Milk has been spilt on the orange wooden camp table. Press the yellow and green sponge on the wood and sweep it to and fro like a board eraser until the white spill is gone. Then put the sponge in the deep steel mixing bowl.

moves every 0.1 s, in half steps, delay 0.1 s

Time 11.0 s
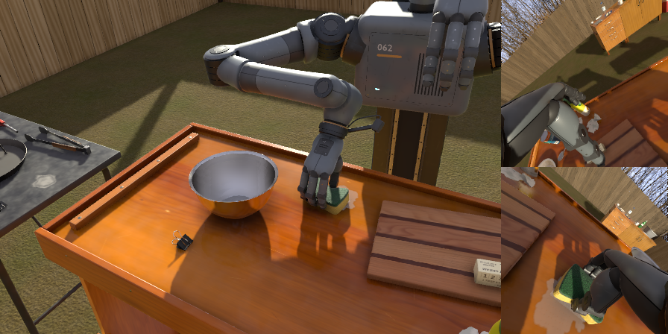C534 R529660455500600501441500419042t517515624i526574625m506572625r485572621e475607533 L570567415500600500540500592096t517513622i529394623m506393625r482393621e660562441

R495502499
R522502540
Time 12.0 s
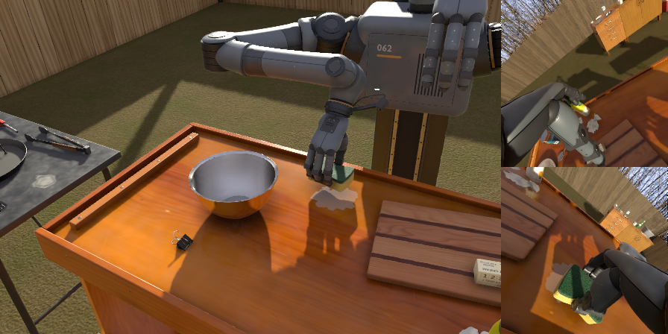C534 R536649471500600500441500419042t517516624i526575625m506573625r485575622e474593539 L570567415500600501540499592096t517513622i529394623m506393625r482393621e660562441

R460430492
R470454493
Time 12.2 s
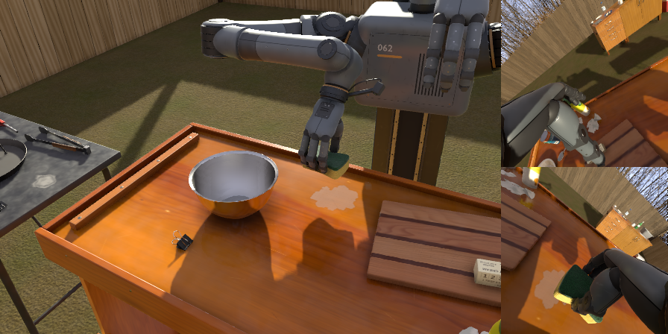C534 R531640470500600500441500419042t517516624i526575625m506573625r485575622e474588544 L570567415500600501540500592096t517513622i529394623m506393625r482393621e660562441

R484476493
hold
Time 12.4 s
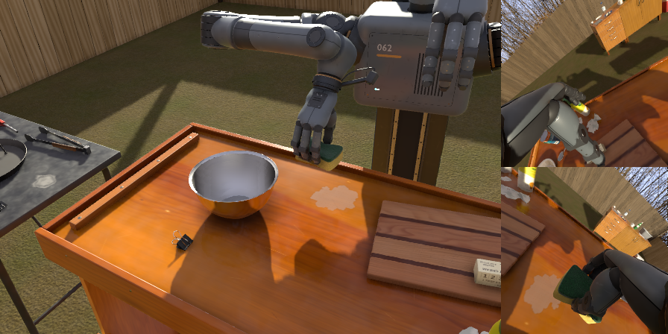C534 R528636469500600500441500419042t517516624i526575625m506573625r485575622e474587546 L570567415500600500540500592096t517513622i529394623m506393625r482393621e660562441

hold
hold
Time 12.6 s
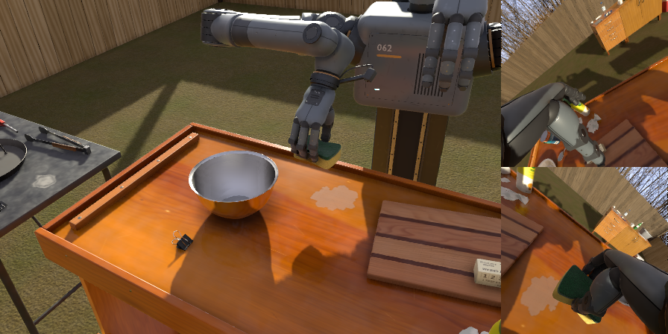C534 R528635469500600500441500419042t517516624i526575625m506573625r485575622e474587546 L570567415500600501540500592096t517513622i529394623m506393625r482393621e660562441

R490492499
R476482496
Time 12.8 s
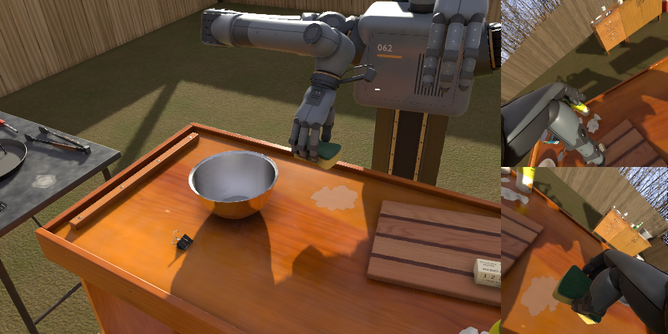C534 R528635469500600500441500419042t517516624i526575625m506573625r485575622e474586547 L570567415500600501540500592096t517513622i529394623m506393625r482393621e660562441

R453468488
R433458482
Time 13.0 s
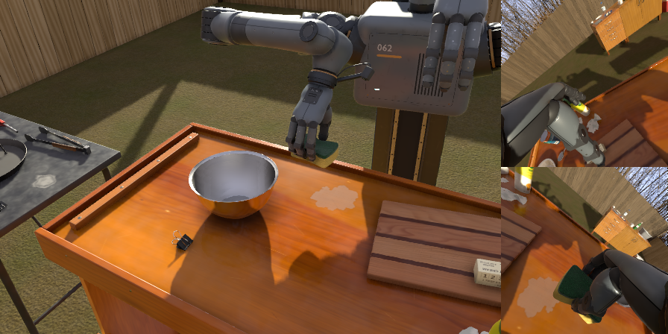C534 R525633468500600500441500419042t517516624i526575625m506573625r485575622e475584552 L570567415500600501540500592096t517513622i529394623m506393625r482393621e660562441

R417460478
R406470475
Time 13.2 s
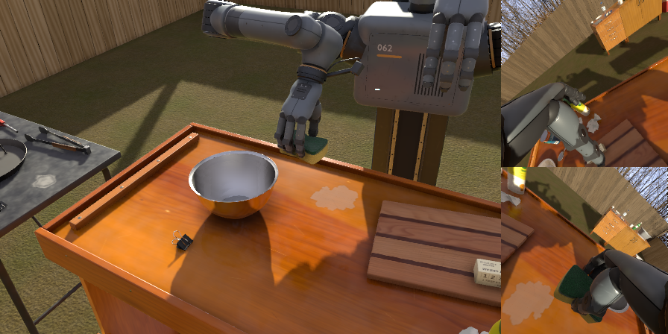C534 R517628466500600500441500419042t517516624i526575625m506573625r485575622e476581558 L570567415500600501540500592096t517513622i529394623m506393625r482393621e660562441

R397482473
R396494471
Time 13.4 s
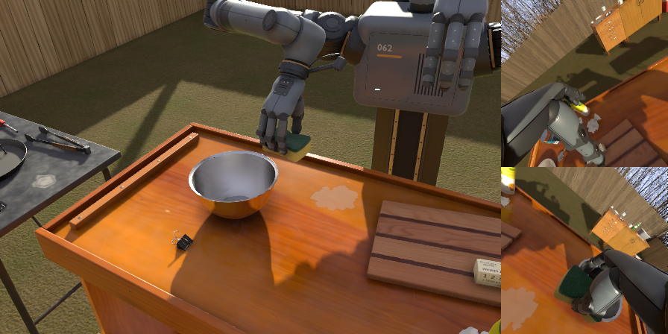C534 R506625463500600500441500419042t517516624i526575625m506573625r485575622e477579562 L570567415500600500540500592096t517513622i529394623m506393625r482393621e660562441

R400508474
R408520476
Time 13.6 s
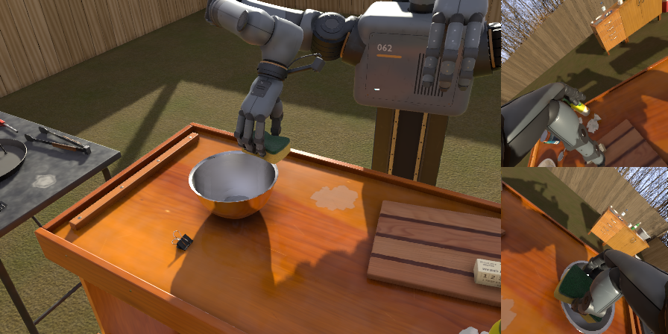C534 R494625460501600500441500419042t517516624i526575625m506573625r485575622e477579564 L570567415500600500540500592096t517513622i529394623m506393625r482393621e660562441

R430544481
R457568486
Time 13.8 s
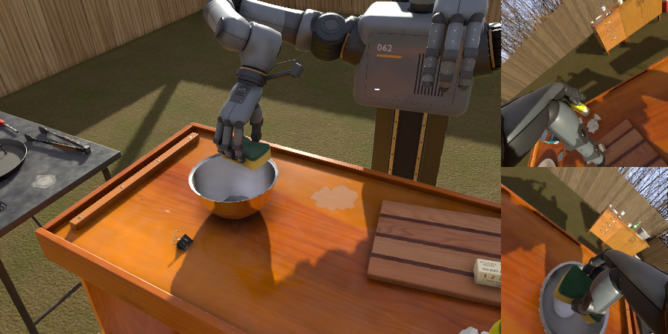C534 R484628457500600500441500419042t517516624i526575625m506573625r485575622e477580564 L570567415500600500540500592096t517513622i529394623m506393625r482393621e660562441

R481584495
R495586499
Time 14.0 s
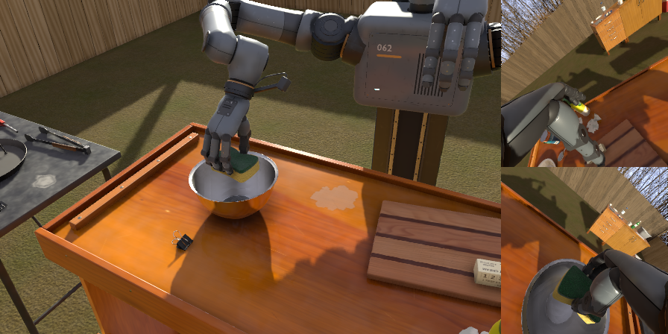C534 R480636456500600500441500419042t517516624i526575625m506573625r485575622e476583563 L570567415500600500540500592096t517513622i529394623m506393625r482393621e660562441

R503578501
R503562501
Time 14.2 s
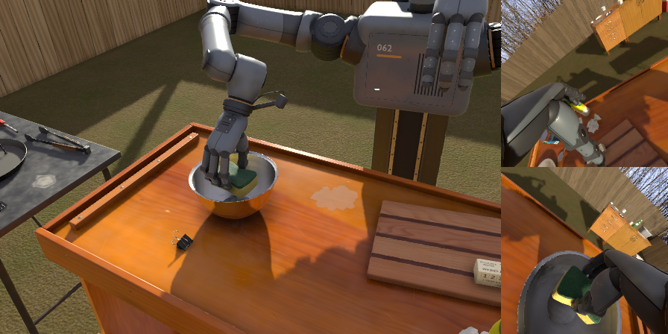C534 R480646456500600500441500419042t517516624i526575625m506573625r485575622e476585562 L570567415500600500540500592096t517513622i529394623m506393625r482393621e660562441

R500546500
R502530499
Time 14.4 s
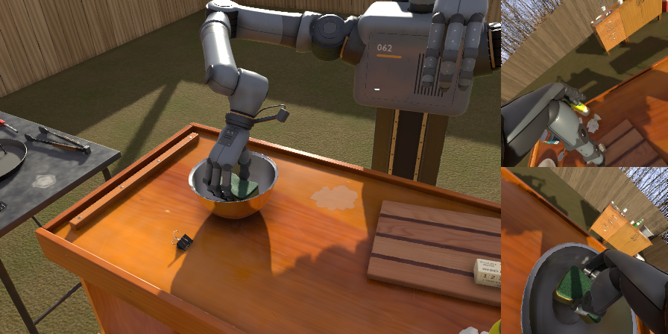C534 R480652456500600500441500419042t517516624i526575625m506573625r485575622e475587562 L570567415500600500540500592096t517513622i529394623m506393625r482393621e660562441

R503516501
R501504502
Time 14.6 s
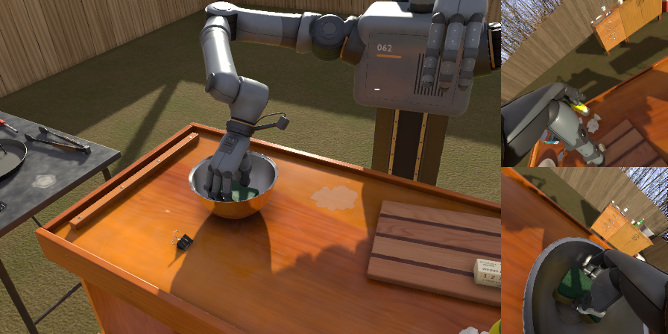C534 R480655456500600500441500419042t517516624i526575625m506573625r485575622e475588561 L570567415500600501540500592096t517513622i529394623m506393625r482393621e660562441

hold
hold
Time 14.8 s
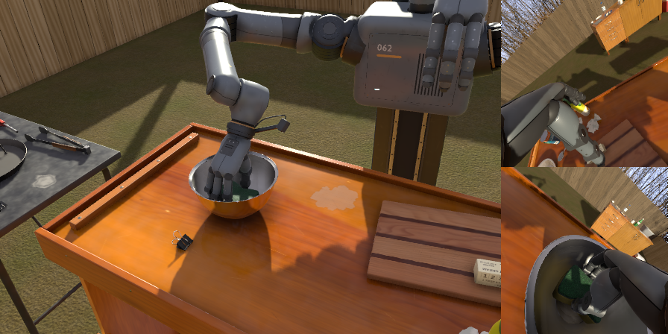C534 R480655456500600500441500419042t517516624i526575625m506573625r485575622e475588561 L570567415500600500540500592096t517513622i529394623m506393625r482393621e660562441

Rt500507499
Rt500501500i500503500m500504500r500504500
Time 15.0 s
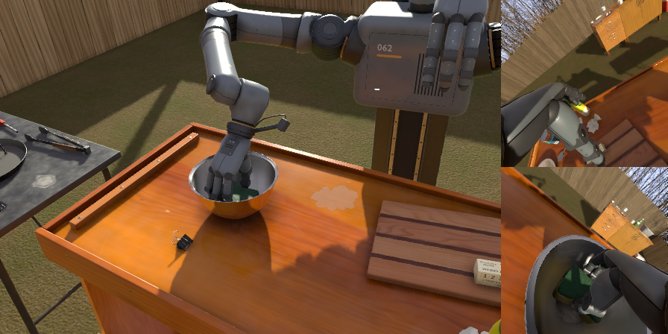C534 R481655456500600500441500419042t517516624i526575625m506573625r485575622e475588561 L570567415500600500540500592096t517513622i529394623m506393625r482393621e660562441

R500500500t500490500i501513500m500515500r499514500
Rt500483500i502520500m500519500r499516500
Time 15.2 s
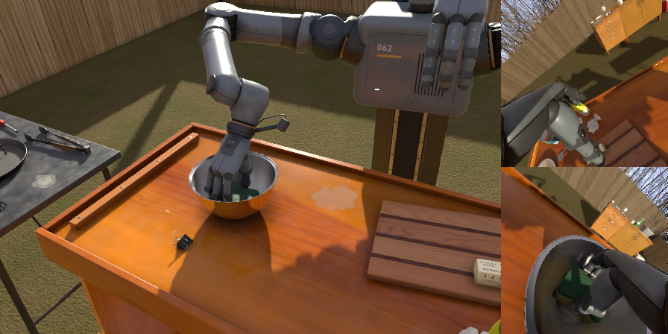C534 R481655456500600500441500419047t517513624i526578625m506576625r485578622e475588561 L570567415500600501540500592096t517513622i529394623m506393625r482393621e660562441

Rt500484499i502517499m500519499r498517499
Rr499510499
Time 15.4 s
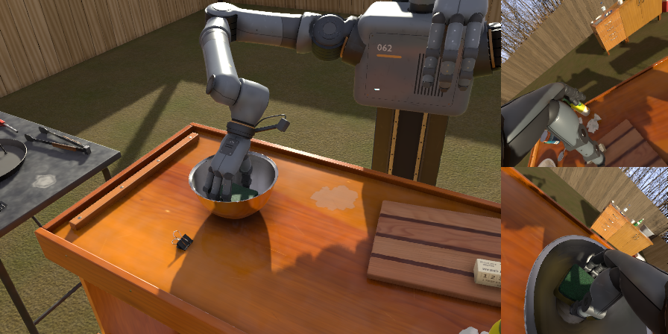C534 R480655456500600500441500419071t517503624i528591626m506589626r484589622e475588561 L570567415500600500540500592096t517513622i529394623m506393625r482393621e660562441

Rt500496499i500503499m500505499
hold
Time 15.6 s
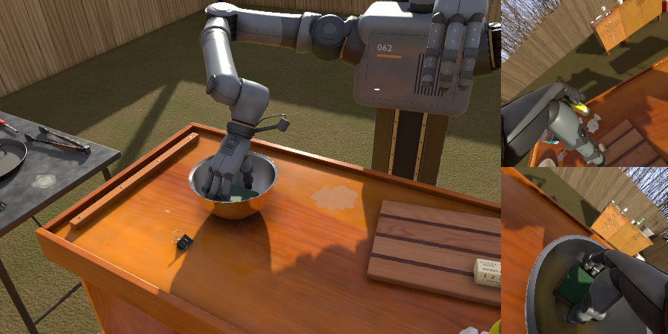C534 R480655456500600500441500419083t517497623i528596625m506597625r483596621e475588561 L570567415500600500540500592096t517513622i529394623m506393625r482393621e660562441

Rt500501500
hold
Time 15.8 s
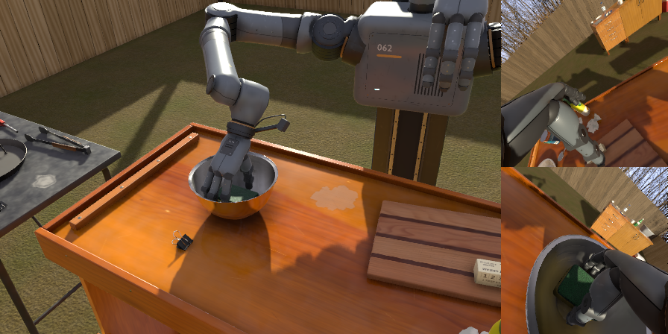C534 R480655456500600500441500419084t517496623i528596624m506597624r483596621e475588561 L570567415500600501540500592096t517513622i529394623m506393625r482393621e660562441

hold
hold
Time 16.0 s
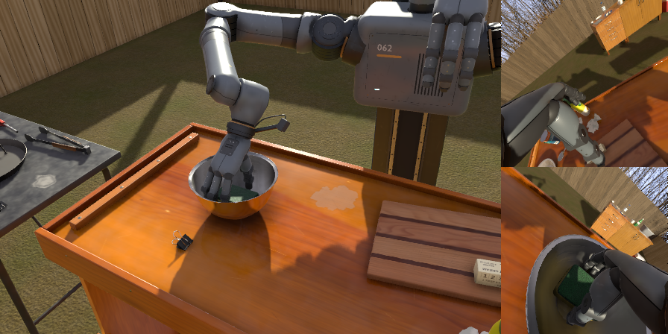C534 R480655456500600500441500419083t517497623i528596624m506597624r483596621e475588561 L570567415500600501540500592096t517513622i529394623m506393625r482393621e660562441

R500498500
R500488500
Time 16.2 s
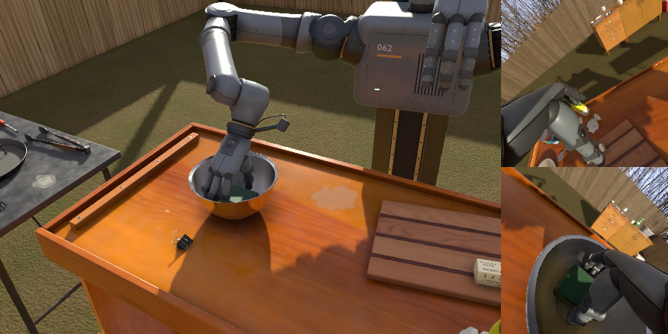C534 R480655456500600500441500419083t517497623i528596624m506597624r483596621e475588561 L570567415500600501540500592096t517513622i529394623m506393625r482393621e660562441

R500474500
R500450500
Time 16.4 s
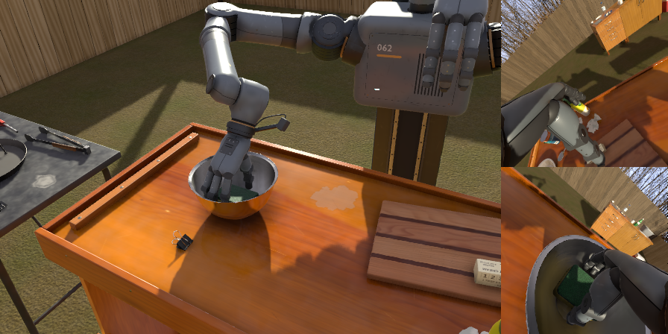C534 R480653456500600500441500419083t517497623i528596624m506597624r483596621e475587562 L570567415500600501540500592096t517513622i529394623m506393625r482393621e660562441

R501430502
R502412503
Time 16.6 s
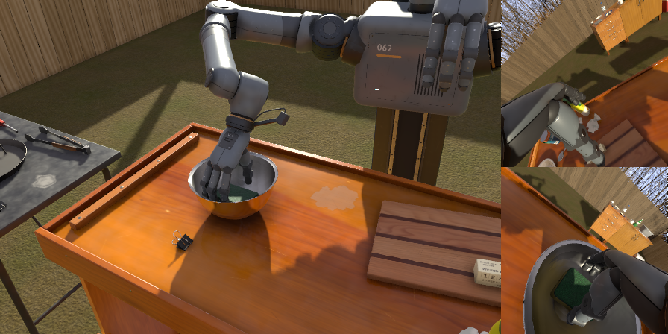C534 R480647456500600500441500419083t517497623i528596624m506597624r483596621e476584563 L570567415500600501540500592096t517513622i529394623m506393625r482393621e660562441

R504406507
R512406516
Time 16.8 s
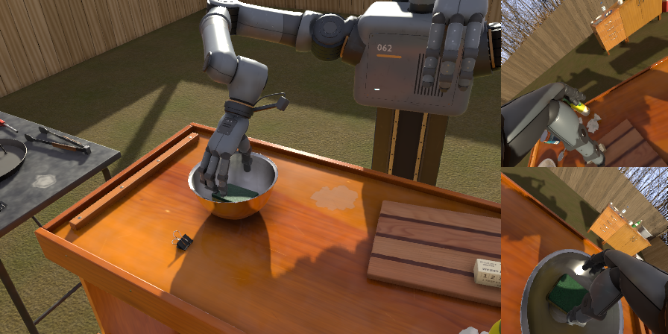C534 R481637457500600499441499419083t517497623i528596624m506597624r483596621e477581564 L570567415500600501540500592096t517513622i529394623m506393625r482393621e660562441

R518412526
R524424537
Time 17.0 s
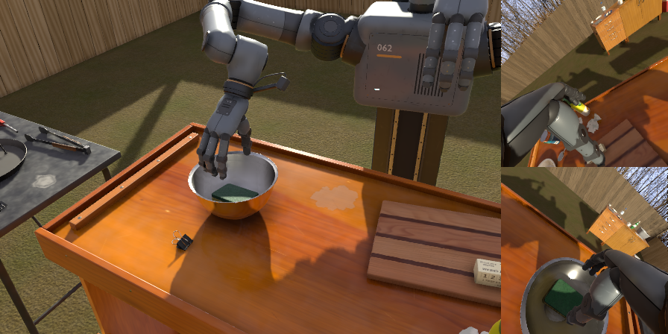C534 R482627459500600499441499419083t517497623i528596624m506597624r483596621e479578567 L570567415500600501540499592096t517513622i529394623m506393625r482393621e660562441

R527438540503498501500
R521458531
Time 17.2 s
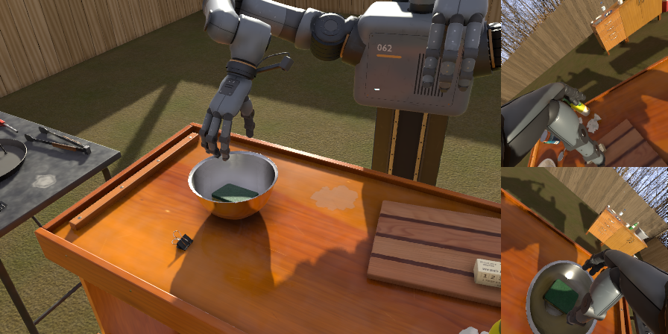C534 R485619463500600499441499419083t517497623i528596624m506597624r483596621e481574571 L570567415500600501540499592096t517513622i529394623m506393625r482393621e660562441

R513474518
R504490507
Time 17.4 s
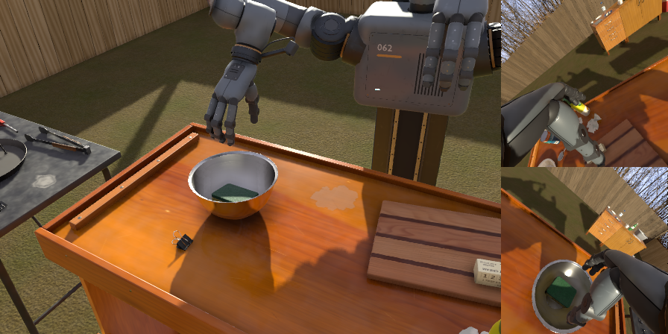C534 R487615466499600500442500419083t517497623i528596624m506597624r483596621e483572573 L570567415500600500540500592096t517513622i529394623m506393625r482393621e660562441

hold
R500500500
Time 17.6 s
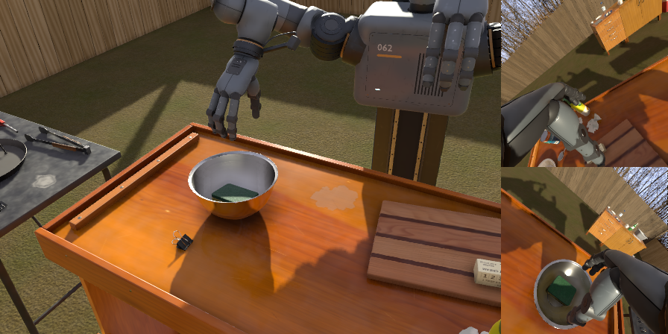C534 R487614467500600500442500419083t517497623i528596624m506597624r483596621e483572574 L570567415500600501540500592096t517513622i529394623m506393625r482393621e660562441

hold
hold
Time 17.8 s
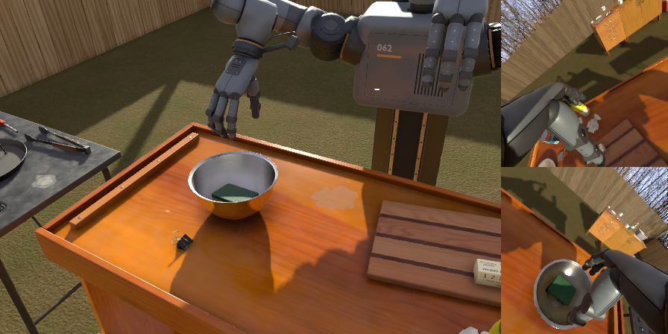C534 R487614467500600500442500419083t517497623i528596624m506597624r483596621e483572574 L570567415500600501540500592096t517513622i529394623m506393625r482393621e660562441

hold
hold
